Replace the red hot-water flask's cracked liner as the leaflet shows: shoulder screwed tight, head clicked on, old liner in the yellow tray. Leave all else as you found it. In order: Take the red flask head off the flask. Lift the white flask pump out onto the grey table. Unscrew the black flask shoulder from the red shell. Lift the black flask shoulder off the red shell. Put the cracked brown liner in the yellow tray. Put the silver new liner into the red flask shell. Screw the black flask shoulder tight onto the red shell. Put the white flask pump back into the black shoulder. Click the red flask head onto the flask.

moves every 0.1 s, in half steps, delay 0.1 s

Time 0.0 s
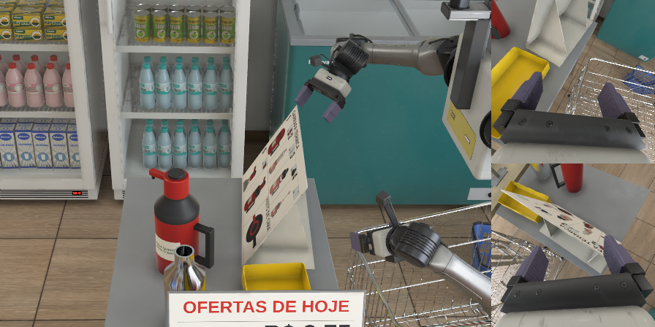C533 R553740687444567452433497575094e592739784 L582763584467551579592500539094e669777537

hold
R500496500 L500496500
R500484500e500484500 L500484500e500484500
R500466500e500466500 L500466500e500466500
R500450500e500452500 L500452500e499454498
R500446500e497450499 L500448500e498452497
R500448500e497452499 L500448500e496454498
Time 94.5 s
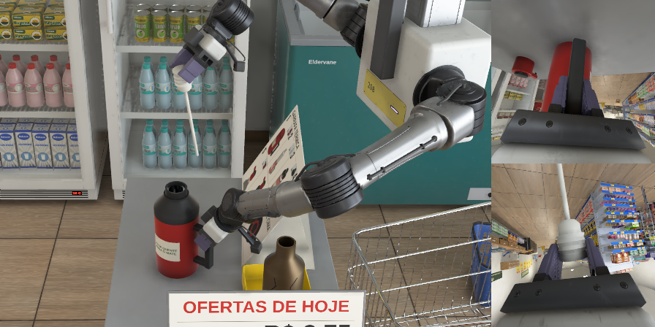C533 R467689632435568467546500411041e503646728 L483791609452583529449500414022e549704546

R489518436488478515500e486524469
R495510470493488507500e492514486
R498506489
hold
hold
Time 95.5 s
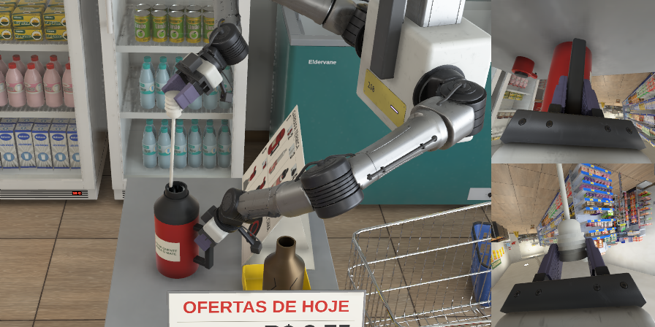C533 R465700618432552448561500421041e496659721 L483791609452583529449500414022e549704546

R500610500e480568487
R500614500e481574488
R500616500e484578489
R500614500e487582487
R501610502e491576489
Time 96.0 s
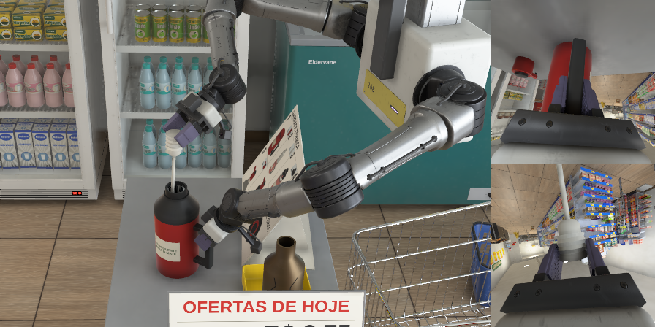C533 R465725618432552448561501421041e493673719 L483791609452583529449500414022e549704546

R501592502e495564489
R500572500e496552490
R502552499e499536491
R500540500
R501536502
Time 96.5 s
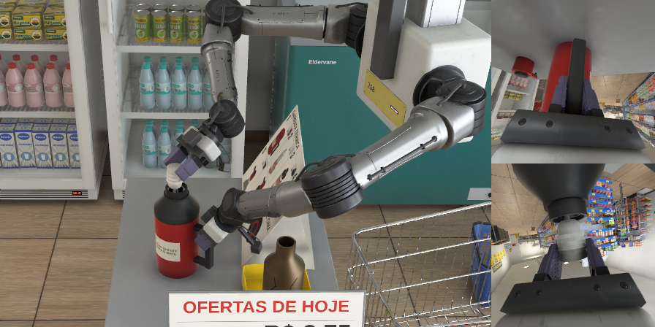C533 R465747618432552448561501421041e491689716 L484791609452583528449500414022e549704546

R500530500500500500519
R500520500
hold
R498502501
hold
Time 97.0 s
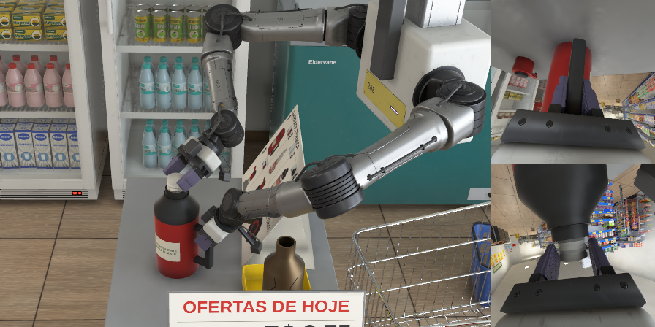C533 R465753618432552448561500421054e491693715 L483791609452583529449500414022e549704546

R500500500
hold
hold
R515488512
R531476523e500480523
R546466537e501472532
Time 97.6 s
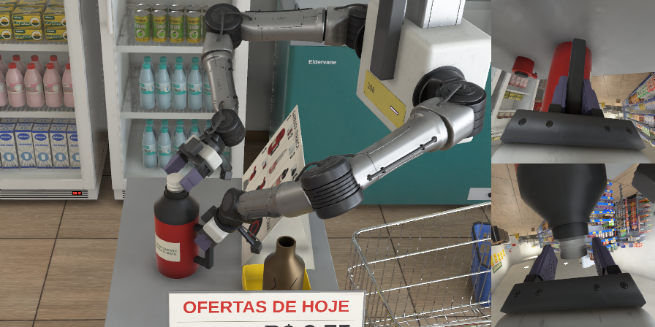C533 R466751620432552448561500421060e492693716 L483791609452583529449500414022e549704546

R554464542499500498526e503472538
R546482547503502493500
R531502547506504491500
R514540550511508484500
R500566554516510476500e503510524
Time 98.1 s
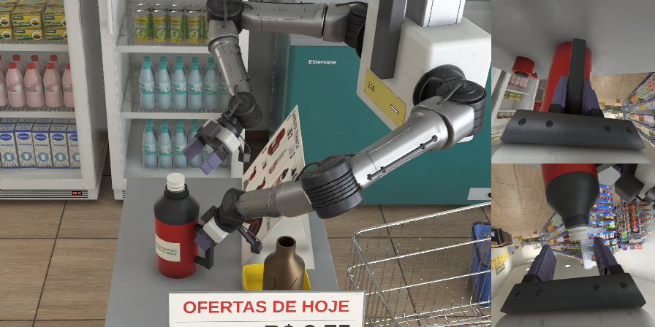C533 R477749632434559452559500419073e492688727 L484791609452583528449500414022e549704546

R491592562520512471500e503512520
R487602567520512469500e503516517
R489608570521514466500e504526514
R488608571521514466500e503522512
R488610571520514464500
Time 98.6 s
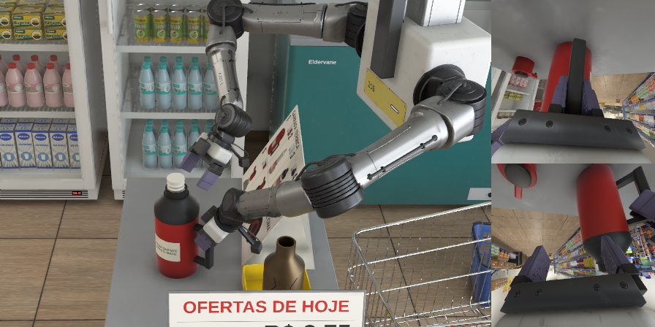C533 R474775649450582472549500413086e493693731 L484791609452583528449500414022e549704546

R489604570518514465500e507544515
R492598566517514466500e507546512
R494588558514512470500e506538506
R492566545511508477500
R496546531507506484500e505524504
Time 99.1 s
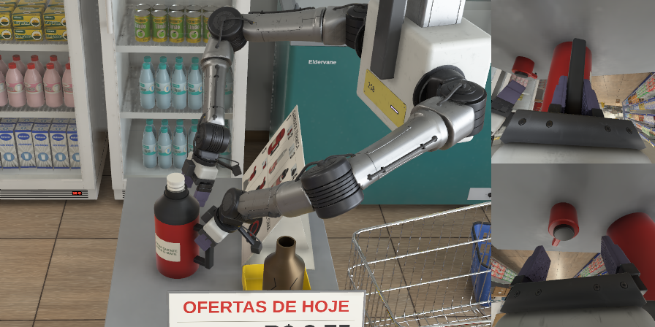C533 R472798665472595488539500408086e495703733 L484791609452583528449500414022e549704546

R498522515504502491500e504518502
R499508506
hold
hold
R494520499
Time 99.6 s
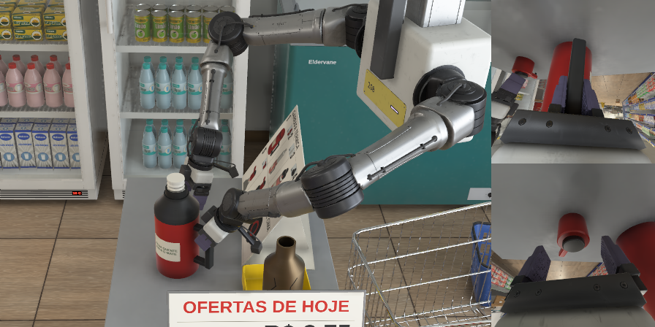C533 R471801666476597490538500408086e495705733 L484791609452583528449500414022e549704546

R488542496
R486562492
R482566490500500500488
R484556493
R488538496
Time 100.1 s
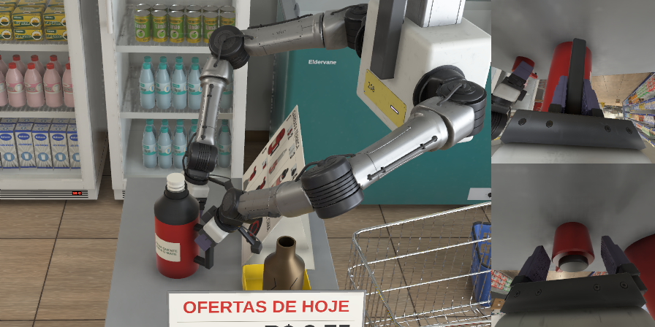C533 R468814665476597490538500408086e496713728 L484791609452583528449500414022e549704546

R494520499e502510487
Re500498496
hold
R500498500500500500460
R500500500500500500460
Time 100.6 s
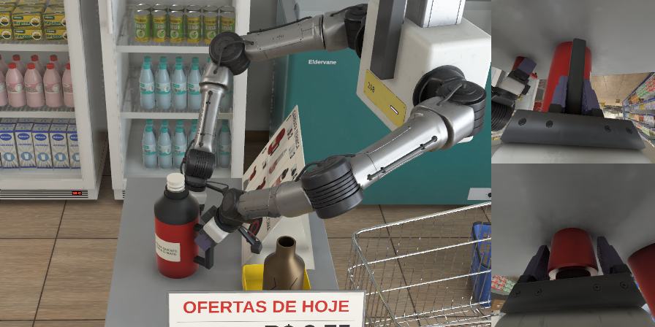C533 R467817665476597490538500408070e496716725 L484791609452583528449500414022e549704546

R500500500500500500460
R500500500500500500490
R500500500500500500490
R500500500500500500490
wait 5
R500476500
R500448500
R498412497498502501500e489444523
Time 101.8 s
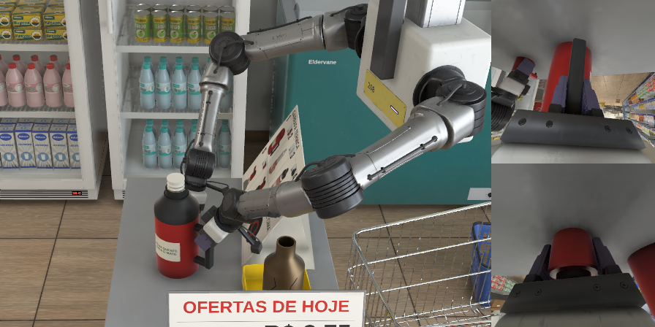C533 R467814664476597490538500408061e496713727 L484791609452583528449500414022e549704546

R498390489498504501500e488430522
R497374476499508503500e489424516
R499370468499510503500e491426508
R497368462499512503500e492424498
R496368460499512503500e494426494
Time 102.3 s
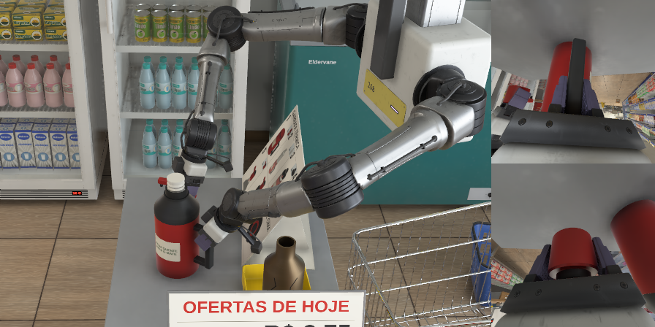C533 R467788660474596490534500406061e494698731 L484791609452583528449500414022e549704546

R498368459499512503500e495428489 Le500502500
R498368459499514506500e499430487
R497370457499514506500e501428478
R498372452499514506500
R498378443500514504500
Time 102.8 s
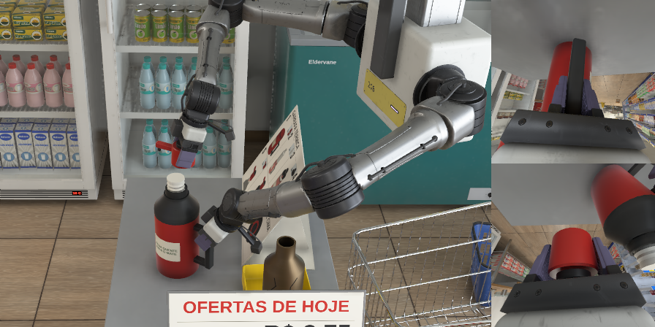C533 R466755650469595493523500403061e493680728 L484791609452583528449500414022e549704546

R496390437500514504500
R497420431500512504500e503456437
R498452428499512506500e502472428
R498492421498510504500e501496417
R497522419499508503500
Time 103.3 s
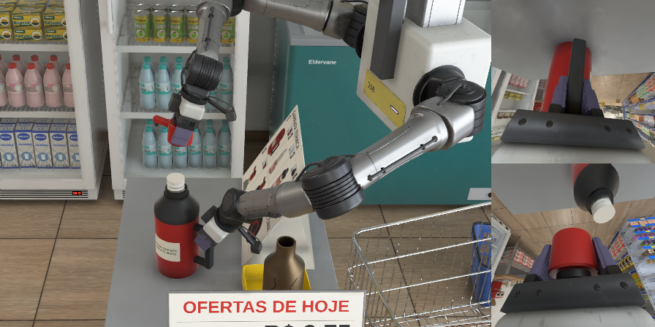C533 R466731634465593496512500401061e494667714 L484791609452583528449500414022e549704546

R498548433499506503500
R498560452499504503500
R500568474
R500568488
R500564500e498530489
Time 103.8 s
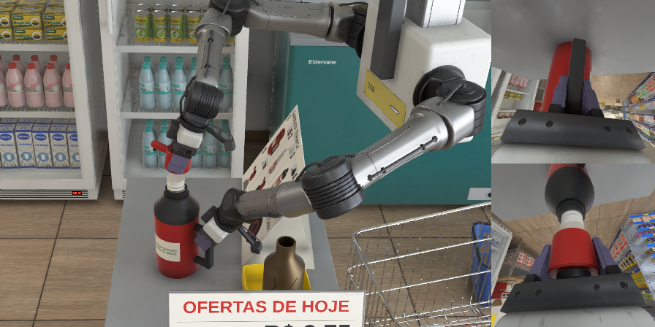C533 R466742619463593498506500400061e494675698 L484791609452583529449500414022e549704546

R499554503
R500530500
R500512500500502500500
hold
hold
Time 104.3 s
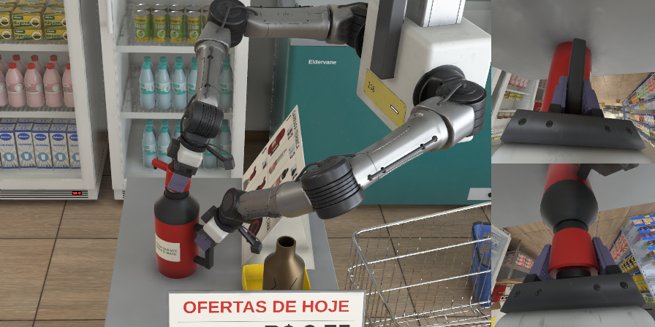C533 R466753619463593498506500400061e493681696 L484791609452583529449500414022e549704546

R501504502501500502500
R501510502
R501512502
R498510501
R496508500
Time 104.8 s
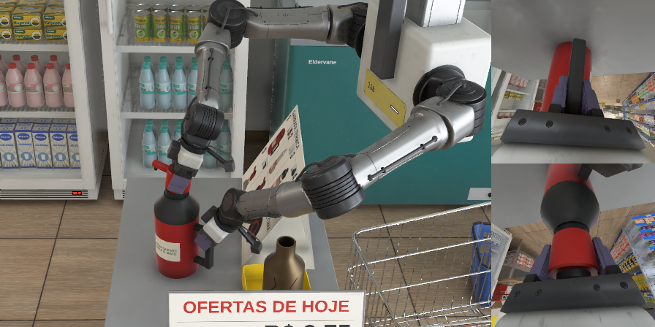C533 R466754619462592498506500400061e493682695 L484791609452583529449500414022e549704546

R496506500
R493504500
R493502500
R496502500501500494500
R496504500500500488500
